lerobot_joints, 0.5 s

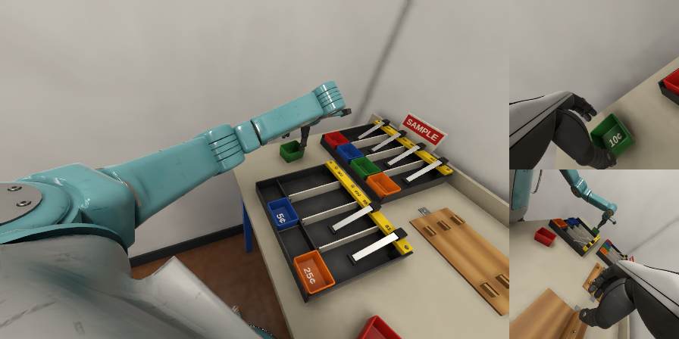R joints 105 101 -86 109 120 -75 -48, 365 -437 188, 0 0 -100, 57 82 1, 32, tips 15 23 125, 21 70 125, 4 71 125. L joints 73 14 -49 60 13 -105 86, 650 248 73, -1 0 -100, -44 -90 0, 71, tips 15 -4 124, 21 -90 125, 4 -90 125. Torso joints 291. Base. Camera 140 47 486, 56 40 -72, 58 -81 0
{"right_j1.pos": 104.9, "right_j2.pos": 100.6, "right_j3.pos": -85.7, "right_j4.pos": 108.6, "right_j5.pos": 119.6, "right_j6.pos": -75.2, "right_j7.pos": -47.8, "right_grip.pos": 34, "right_thumb_x.pos": 14.6, "right_thumb_y.pos": 23.5, "right_thumb_z.pos": 124.5, "right_index_x.pos": 21.1, "right_index_y.pos": 70.4, "right_index_z.pos": 125.1, "right_middle_x.pos": 3.6, "right_middle_y.pos": 71.0, "right_middle_z.pos": 125.3, "left_j1.pos": 72.8, "left_j2.pos": 13.7, "left_j3.pos": -49.5, "left_j4.pos": 60.4, "left_j5.pos": 12.7, "left_j6.pos": -105.1, "left_j7.pos": 86.4, "left_grip.pos": 74, "left_thumb_x.pos": 15.4, "left_thumb_y.pos": -4.0, "left_thumb_z.pos": 124.4, "left_index_x.pos": 21.4, "left_index_y.pos": -90.2, "left_index_z.pos": 125.5, "left_middle_x.pos": 4.0, "left_middle_y.pos": -89.7, "left_middle_z.pos": 125.3, "t1.pos": 290.7, "forward.pos": 0.0, "left.pos": 0.0, "turn_left.pos": 0.0}

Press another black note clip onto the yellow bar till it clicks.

{"right_j1.pos": 104.0, "right_j2.pos": 104.3, "right_j3.pos": -84.1, "right_j4.pos": 87.0, "right_j5.pos": 122.8, "right_j6.pos": -89.1, "right_j7.pos": -69.2, "right_grip.pos": 34, "right_thumb_x.pos": 14.9, "right_thumb_y.pos": 23.9, "right_thumb_z.pos": 124.6, "right_index_x.pos": 21.1, "right_index_y.pos": 70.5, "right_index_z.pos": 125.0, "right_middle_x.pos": 3.6, "right_middle_y.pos": 71.1, "right_middle_z.pos": 125.3, "left_j1.pos": 72.7, "left_j2.pos": 13.6, "left_j3.pos": -49.5, "left_j4.pos": 60.2, "left_j5.pos": 12.6, "left_j6.pos": -105.0, "left_j7.pos": 86.4, "left_grip.pos": 74, "left_thumb_x.pos": 15.5, "left_thumb_y.pos": -4.3, "left_thumb_z.pos": 124.4, "left_index_x.pos": 21.4, "left_index_y.pos": -89.5, "left_index_z.pos": 125.4, "left_middle_x.pos": 4.1, "left_middle_y.pos": -89.9, "left_middle_z.pos": 125.3, "t1.pos": 290.8, "forward.pos": -0.1, "left.pos": 0.0, "turn_left.pos": 0.0}
